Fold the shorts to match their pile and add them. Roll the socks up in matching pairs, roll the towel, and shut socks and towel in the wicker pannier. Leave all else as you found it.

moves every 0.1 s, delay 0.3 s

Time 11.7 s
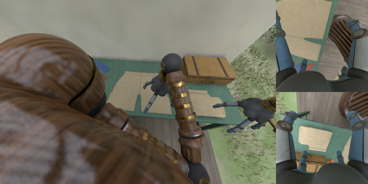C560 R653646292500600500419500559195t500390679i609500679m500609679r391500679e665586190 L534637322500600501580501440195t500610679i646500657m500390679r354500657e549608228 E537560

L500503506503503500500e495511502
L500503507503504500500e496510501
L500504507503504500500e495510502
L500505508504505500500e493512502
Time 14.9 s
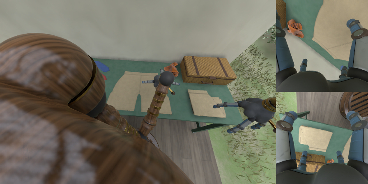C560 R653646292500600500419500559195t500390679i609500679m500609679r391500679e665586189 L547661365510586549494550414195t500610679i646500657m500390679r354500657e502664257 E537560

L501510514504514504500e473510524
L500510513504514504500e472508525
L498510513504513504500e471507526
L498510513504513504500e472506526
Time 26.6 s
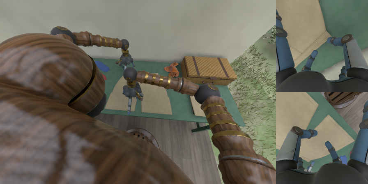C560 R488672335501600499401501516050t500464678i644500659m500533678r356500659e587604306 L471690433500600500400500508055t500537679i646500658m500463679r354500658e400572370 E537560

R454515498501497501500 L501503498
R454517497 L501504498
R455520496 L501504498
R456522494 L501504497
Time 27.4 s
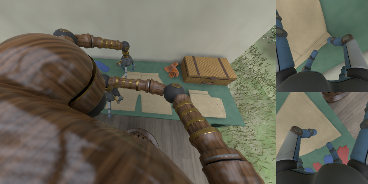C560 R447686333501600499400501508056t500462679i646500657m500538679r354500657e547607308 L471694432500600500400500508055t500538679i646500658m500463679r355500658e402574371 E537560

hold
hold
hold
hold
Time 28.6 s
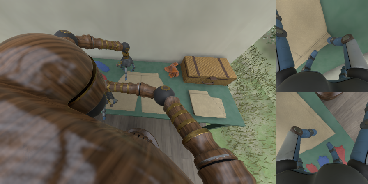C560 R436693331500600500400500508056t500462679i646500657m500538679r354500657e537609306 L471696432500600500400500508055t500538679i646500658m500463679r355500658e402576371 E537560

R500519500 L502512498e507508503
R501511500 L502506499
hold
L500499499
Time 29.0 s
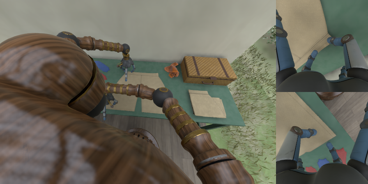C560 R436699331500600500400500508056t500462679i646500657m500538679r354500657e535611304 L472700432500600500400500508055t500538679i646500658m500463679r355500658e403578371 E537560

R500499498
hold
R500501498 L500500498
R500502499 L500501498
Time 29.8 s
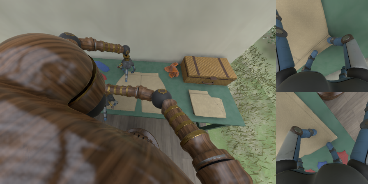C560 R436703331501600500400501508056t500462679i646500657m500538679r354500657e534613303 L472702432500600500400500508055t500538679i646500658m500463679r355500658e404579371 E537560

R500502498 L500502498
R500502499 L500502498
R500503499 L500502499
R500503499 L500501499
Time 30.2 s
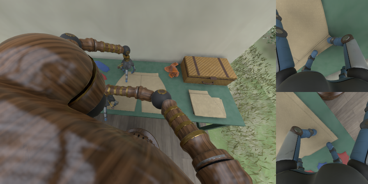C560 R436705331501600500400501508056t500462679i646500657m500538679r354500657e534613302 L472703432500600500400500508055t500538679i646500658m500463679r355500658e404580372 E537560

hold
L500500499
hold
Rm500501501
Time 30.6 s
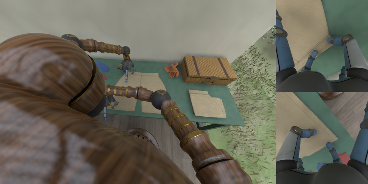C560 R435705331500600500400500508056t500462679i646500657m500537678r354500657e533614302 L472705432500600500400500508055t500538679i646500658m500463679r355500658e405581372 E537560

hold
L500500499
Rm500502501 L500501499
L500502499
Rt500501501 L500503499
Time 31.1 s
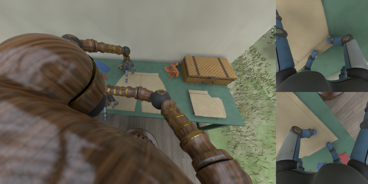C560 R435705331501600500400501508056t500462679i646500657m500537678r354500657e533614302 L472705432500600500400500508055t500537679i646500658m500463679r355500658e405581372 E537560

R501503499 Lm500499501
L500502498
Rm500502501
hold
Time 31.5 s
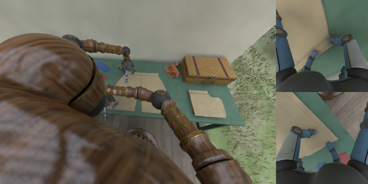C560 R435705332501600500400501508055t500462679i646500657m500537678r354500657e533614303 L472705432500600500400500507055t500537678i646500658m500463678r355500658e405582372 E537560

Lm499498501
Rm499502502 Lt500501501
hold
Rt500499500 L500502499
R501503499t500504500m500498501 Lt500498500m500501501
Rt500506499m500495500 Lt500495500m500504501
R502503499m500494500 L501502498
R503503498t500506500m500494500 L502502498t500495500m500505500
R503503498t500505500m500495500 L501502498500500501500t500495500m500505500
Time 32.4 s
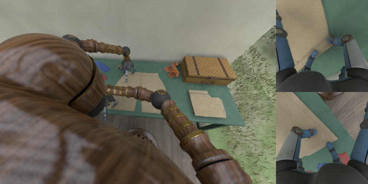C560 R435705332500600500400500508053t500464679i646500657m500536679r354500657e533614303 L472705432500600500400500508054t500536679i646500658m500463679r355500658e405582372 E537560

R502503498t500505500m500495500 L501501498t500495500m500505500
R502503498t500506500m500495500 L501501499t500495500m500505500
Rt500502500m500496500 L501502499t500495500m500505500
R501502498t500499500m500496500 Lt500495500m499505500
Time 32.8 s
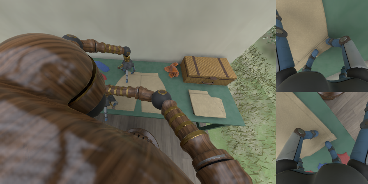C560 R436705332501600500400501508039t500470679i646500657m500529679r354500657e534614303 L473705432500600500400500508042t500530679i646500658m500468679r355500658e405582372 E537560

R501502498m500496500 L501502498t500495500m499504500
R502502498m500496500 Lt500495500m499505500
R503502498m500496501 L501502499t500495500
R503502498m500496501 L502502499t500495500m500505500
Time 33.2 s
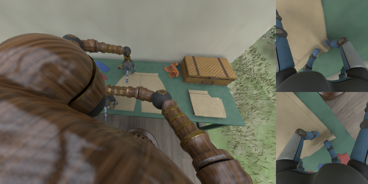C560 R437705332501600500400501508031t500473678i646500657m500524678r354500657e534614303 L473705432500600500400500508032t500524679i646500658m501473679r355500658e406582372 E537560

R503502498m500496501 Lt500495500m499505500
Rm500496500 L501502499t500495500m499505500
R503503498m500496500 L501502499t500495500m499505500
R503503498m500496501 L501502499t500494500m499505500
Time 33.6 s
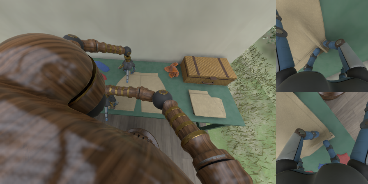C560 R437705332500600500400500507027t500473678i646500657m500519679r354500657e535614303 L474705432500600500400500508023t500519679i646500658m501477679r355500658e406582373 E537560

R503502498m501496501 L502502499t500494500m499505500
R503502498m501496501 Lt500494500m499500500
R503503498m501496501 L501502499t500494500
R503503498m500496500 L501503499t500495497m499507497
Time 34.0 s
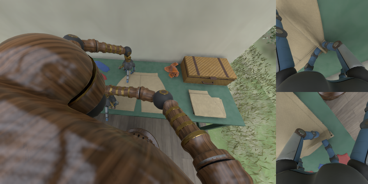C560 R438706332500600500400500507020t500473678i646500657m499513678r354500657e536615303 L475705432500600500400500508013t500513679i646500658m501481679r355500658e406582373 E537560

Rm500495503 L502502498t500487491i497500503m499521489r503500502
Rm500495502 Lt500480485i493500506m499532480r507500506
Rt500503499m500494498 Lt500478484i490500508m500534477r510500508
R502504498t500513494i494500505m500484487r506500505 Lt500479485i492500507r508500506
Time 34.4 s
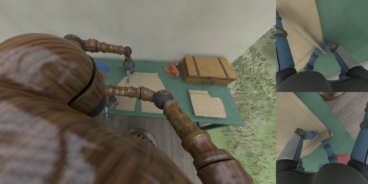C560 R439706332500600500400500508013t500473678i646500657m500506678r354500657e537615303 L475705432500600500400500507005t500507679i646500658m501483679r355500658e407582373 E537560

R501502498t500521489i493500506m501475478r507500506 L500502499i492500506r506500504
R500501498t500521488i492500506m501474477r508500506 Li492500506r502500502
R500501498i492500506m501474478r508500506 L500501499i494500504m500532478
R500501498t500518490i492500506r508500506 Lr498500499
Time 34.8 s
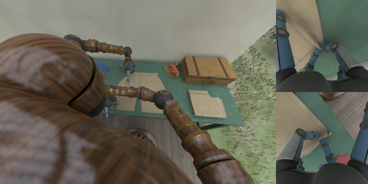C560 R439706332501600500400501508003t500476677i643500659m499498676r357500660e537615303 L475705432500600500400500507003t500507678i637500666m500485678r369500670e407582373 E537560

Ri492500505r508500505 Lr501500500
R500501498i492500505r508500505 Lr503500502
Rt500518490i492500505r508500505 Li503500498
Ri492500505r508500505 Lr504500502
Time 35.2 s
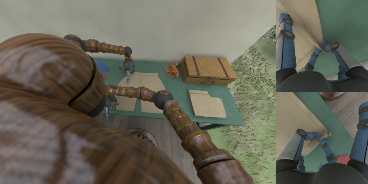C560 R439706331501600500400501508002t500477676i635500666m500498676r365500666e537615303 L476705432500600500400500507003t500507678i627500672m500485678r370500671e407582373 E537560

Ri491500505r509500505 Lr501500501
Ri491500504r509500504 Lr501500500
Ri493500503r507500503 Lr501500500
Rr505500502 Lr498500499
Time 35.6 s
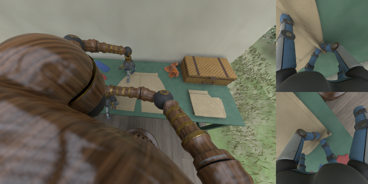C560 R439706331501600500400501508002t500478676i625500672m500499676r374500672e537615303 L475705432500600500400500507003t500507678i626500673m500485678r374500673e407582373 E537560

hold
R500500498i499500501
R501493498500500501500 L500497499
R501484498 L500492499
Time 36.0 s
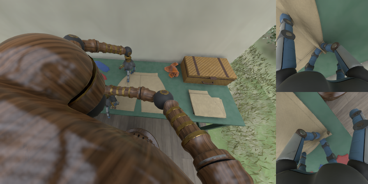C560 R439706331501600500400501508002t500478676i616500676m500499676r383500676e537615303 L476705432500600500400500507003t500507678i626500673m500485678r378500675e407582373 E537560

R502477498 L501488499
R504475497 L502486498
R506474497 L503485498
R507473497e507488507 L504484498
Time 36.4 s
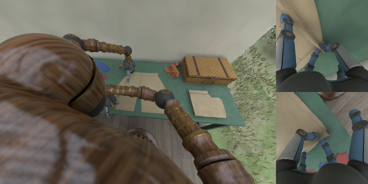C560 R439701331500600500400500508001t500478676i616500677m500499676r384500677e539614303 L476703431500600500400500508003t500507678i626500673m500485678r373500672e407581372 E537560

R509471498e509486508 L505483499
R511469498e512488507 L507483498
R514469496500500501500e516490506 L509483498
R517468497500500502500 L510482498500500502500
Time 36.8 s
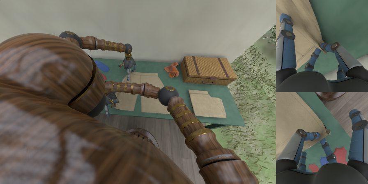C560 R441692330500600500400500508001t500478676i616500677m500499676r384500677e543610306 L477698431500600500400500508003t500507678i626500673m500485678r373500672e405578373 E537560

R521468497500500503500 L512482498501500503500
R525468496500500503500 L515483497501500504500e515488509
R528469495499500504500 L516483497500500505500e520488511
R531469495499500504500 L518482498500500505500e523490512
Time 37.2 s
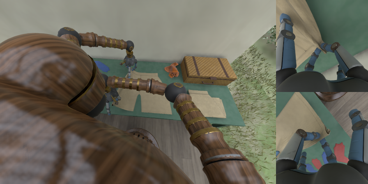C560 R447678330498600501400498508001t500478676i616500677m500499676r384500677e552606309 L480691431498600500400498507003t500507678i626500673m500485678r373500672e407574374 E537560

R535471496500500504500e540496498 L520484497500500505500
R538474496500500504500e543496495 L521485497500500505500
R540476495499500505500e545498491 L523485497501500505500
R543479494499500505500 L525488496501500505500
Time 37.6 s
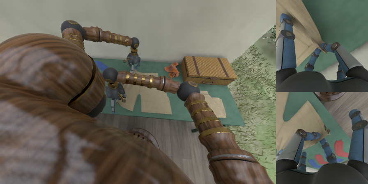C560 R461663329491600501401490508001t500478676i616500677m500499676r384500677e567604310 L488683430491600501401491507003t500507678i626500673m500485678r373500672e413567378 E537560

R546481495500500504500 L526489497500500505500
R548485495500500504500 L527491497500500505500
R549490494500500505500 L528493496501500506500
R550494494500500505500e550507470 L529495496501500506500
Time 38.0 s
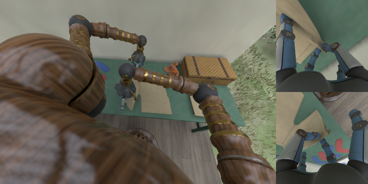C560 R479653328483598501402483508001t500478676i616500677m500499676r384500677e588604306 L497678429484599501402484507003t500507678i626500673m500485678r373500672e424564383 E537560

R551498494499500504500 L529497496500500505500
R551501494499500504500 L528500497500500505500
R549506494500500505500 L527502497501500505500e542506505
R548509495500500505500 L527503496501500505500e541506503
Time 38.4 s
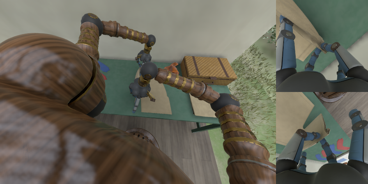C560 R500649326475597502403475507001t500478676i616500677m500499676r384500677e610608295 L509676429476597501403476507003t500507678i626500673m500485678r373500672e438564387 E537560

R547513494500500505500 L526505496501501505500e540509501
R545516494500500504500 L525507497501501505500
R541520495500500504500 L523510497501500505500
R538522495500500504500 L521511497501500505500
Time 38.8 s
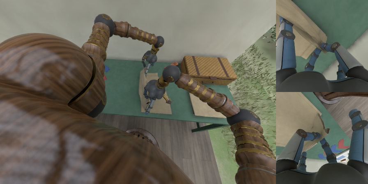C560 R518651325468595502406468507001t500478676i616500677m500499676r384500677e628614277 L519676428469595501405469507003t500507678i626500673m500485678r373500672e453565389 E537560

R535524495500500504500 L519511497501500505500
R533526495500500504500e513513463 L518512497501500505500
R529528496500500504500 L516513498501501505500e536516493
R526528496500500504500 L514514498501501504500e533514492
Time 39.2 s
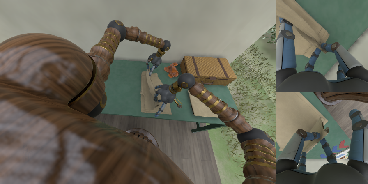C560 R538662324460592502408460507001t500478676i616500677m500499676r384500677e639622256 L530683428461592502408461507003t500507678i626499673m500485678r373500672e468571389 E537560

R522528497500500504500 L512512498501500504500
R519529496500500503500 L510513497500500504500
R515529496500501503500 L508514498500501504500
R512526497500501503500 L507512499501501503500
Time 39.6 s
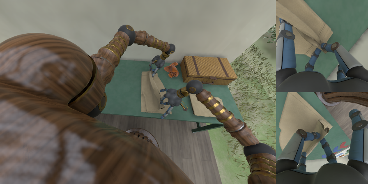C560 R549674323454589502411454507001t500478676i616500677m500499676r384500677e643627240 L536688427455589502411455506003t500507678i626499673m500485678r373500672e482576387 E537560

R507515498 L504507499
R502505499
R499500499
L498499499
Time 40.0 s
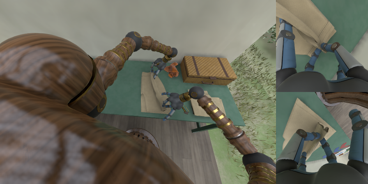C560 R555685323450586502414450507001t500478676i616500677m500499676r384500677e642633230 L540693427450587502413450506003t500507678i626499673m500485678r373500672e492583383 E537560

hold
hold
hold
hold
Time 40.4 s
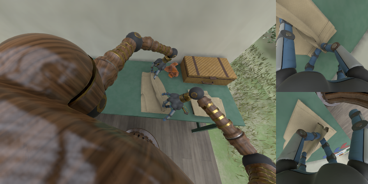C560 R556686323450586503414450507001t500478676i616500677m500499676r384500677e642633230 L540694427450587503414450506003t500507678i626499673m500485678r373500672e492583383 E537560

R489489500 L494494500
R479479500 L489490501499501501500
R473475501500500500500 L486487501
R473477501 L485488501
R474478501500499501500 L485489501500500501500
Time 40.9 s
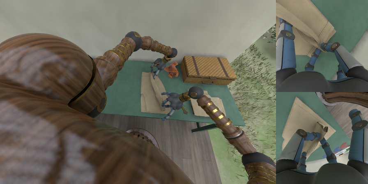C560 R553683323450586502414450507001t500478676i616500677m500499676r384500677e641633231 L538693427450586503414450506003t500507678i626499673m500485678r373500672e491583383 E537560

R474478501e497495522 L486489500e493492503
R473479501500500501500e496495522 L486489500e493491503
R473480501 L485489500
R473481501 L484489500499500501500
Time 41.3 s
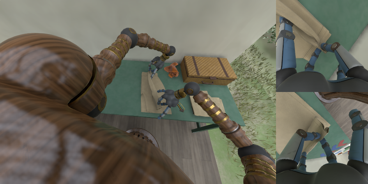C560 R542673323449586502414449507001t500478676i616500677m500499676r384500677e640632239 L533688428449586503414449507003t500507678i626499673m500485678r373500672e485579385 E537560

R472481501 L484489501
R472482501 L484490501500500501500
R472483502 L483490500
R471484501 L482489500
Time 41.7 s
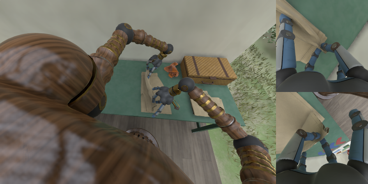C560 R530665324449586502414449507001t500478676i616500677m500499676r384500677e637629249 L526684428448586502415448507003t500507678i626500673m500485678r373500672e479574387 E537560

R471484501 L482489500
R470485501 L482490500e489493502
R470485501e487494523 L481491501e488492501
R470485501e486492524 L481490501e487493501
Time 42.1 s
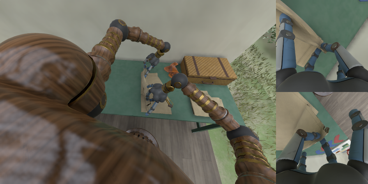C560 R518658325449586502414449507001t500478676i616500677m500499676r384500677e632628260 L519680429448585503415448507003t500507678i626500673m500485678r373500672e472570388 E537560

R470486502501500501500e484493523 L480491501e486494501
R469488501e482495523 L480491501
R471488501e483495521 L481491501
R482492500500500501500 L488494499
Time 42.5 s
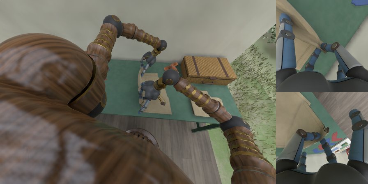C560 R505652326449586502414449507001t500478676i616500677m500499676r384500677e625624271 L510676429448585503415448507003t500507678i626500673m500485678r373500672e464566389 E537560

hold
hold
hold
hold
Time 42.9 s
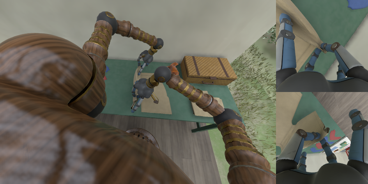C560 R495648327449586502414449507001t500478676i616500677m500499676r384500677e618622280 L504674430448585502415448507003t500507678i626500673m500485678r373500672e458562389 E537560

L499499499
R504502498 L501500499
R514507497 L507501498
R523511497 L512502497
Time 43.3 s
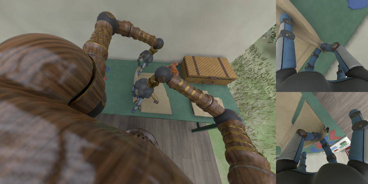C560 R495648327448586502415448507001t500478676i616500677m500499676r384500677e618622280 L504674430448585502415448507003t500507678i626500673m500485678r373500672e458562389 E537560

R526513496 L514503496
R524513496 L513504496
R522514497 L511505497
R521516497500500500500 L510505498
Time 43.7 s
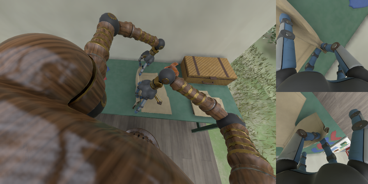C560 R502652326448585502415448507001t500478676i616500677m500499676r384500677e622624275 L508675429448585502415448507003t500507678i626500673m500485678r373500672e460564389 E537560

R521517497 L511506497
R522517496e511504480 L512507497
R522517496e511503481 L512508497
R521518496e509504481 L512508498
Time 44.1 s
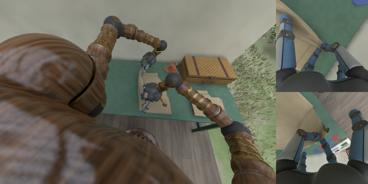C560 R510657326448585502415448507001t500478676i616500677m500499676r384500677e627628265 L512677429448585502415448507003t500507678i626500673m500485678r373500672e465567389 E537560

R520519497 L511509498
R519519497 L511509497
R519519496 L511509497
R520518497 L512508497e517507496
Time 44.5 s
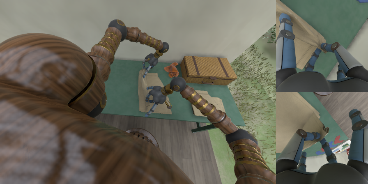C560 R520667325448585502415447507001t500478676i616500677m500499676r384500677e631631256 L517682429448585502415448507003t500507678i626500673m500485678r373500672e470571389 E537560

R521518497 L511508497
R521518496 L511508498
R520518496 L511509498
R520518497 L510509498
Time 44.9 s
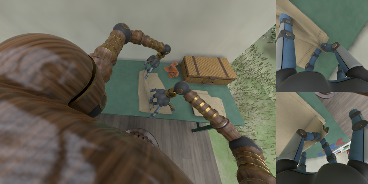C560 R529675325448585502415448507001t500478676i616500677m500499676r384500677e634634248 L522686428448585502415448507003t500507678i626500673m500485678r373500672e475574388 E537560

R520518497 L510509497
R520518497 L510509497
R520518496 L511508498
R520517496 L511509498
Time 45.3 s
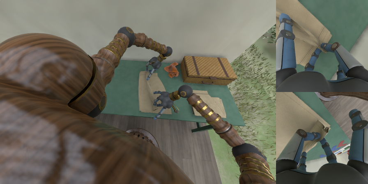C560 R537683324447585502415447507001t500478676i616500677m500499676r384500677e636635240 L526690428448585502415448507003t500507678i626500673m500485678r373500672e481578386 E537560

R521517497 L510509497
R520518497e504498490 L511509497
R520518497 L510509498
R517514497 L508508498
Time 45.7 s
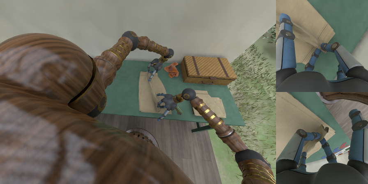C560 R546692323447585502415447507001t500478676i616500677m500499676r384500677e637637233 L532695427448585502415448507003t500507678i626500673m500485678r373500672e486583385 E537560

R508507498
R501501499 L501499499501500499500
hold
L499499499
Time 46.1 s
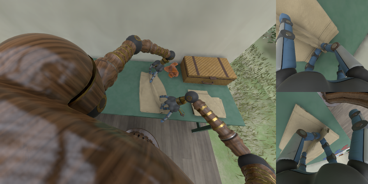C560 R554699323447585502415447507001t500478676i616500677m500499676r384500677e638637228 L535700427447585502415447507003t500507678i626500673m500485678r373500672e492587382 E537560

R501499499
R503499498 L502499499
R504500497 L503499500
R505500497500501499500 L503500499
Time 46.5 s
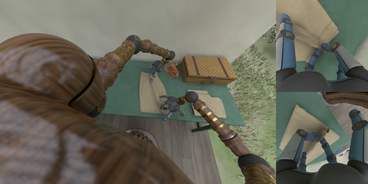C560 R554699323448585502415448507001t500478676i616500677m500499676r384500677e639637228 L536700427448585503415448507003t500507678i626500673m500485678r373500672e492587382 E537560

R504500498 L502500499
R502499498 L501499499
hold
hold
